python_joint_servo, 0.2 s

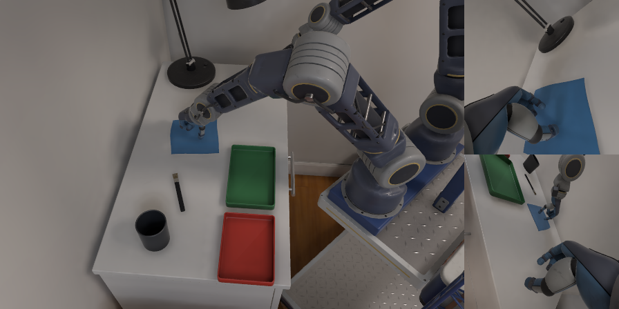R joints -9 14 13 121 55 21 -98, 611 85 95, 16 -7 -98, 39 92 0, 18, tips 13 18 105, 13 60 105, 5 37 63, -8 34 56. L joints -113 -35 -139 113 -28 7 -6, 662 377 22, 0 0 -100, -100 -9 0, 22, tips 12 -16 104, 12 -63 106, 5 -37 63, -8 -34 56. Torso joints 439. Camera 11 782 806, 50 -42 -76, -65 -76 0
right.servo_j([-0.156, 0.239, 0.224, 2.116, 0.963, 0.365, -1.713])
right.gripper.move(0.018)
right.move_thumb(0.013, 0.018, 0.105)
right.move_index(0.013, 0.060, 0.105)
right.move_middle(0.005, 0.037, 0.063)
right.move_ring(-0.008, 0.034, 0.056)
left.servo_j([-1.978, -0.608, -2.420, 1.978, -0.485, 0.123, -0.103])
left.gripper.move(0.022)
left.move_thumb(0.012, -0.016, 0.104)
left.move_index(0.012, -0.063, 0.106)
left.move_middle(0.005, -0.037, 0.063)
left.move_ring(-0.008, -0.034, 0.056)
torso.move(0.439)

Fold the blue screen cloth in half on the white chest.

right.move_index(0.012, 0.061, 0.105)
left.servo_j([-1.991, -0.612, -2.437, 1.984, -0.488, 0.107, -0.099])
left.gripper.move(0.023)
left.move_thumb(0.012, -0.015, 0.104)
left.move_index(0.012, -0.064, 0.105)
left.move_middle(0.005, -0.037, 0.062)
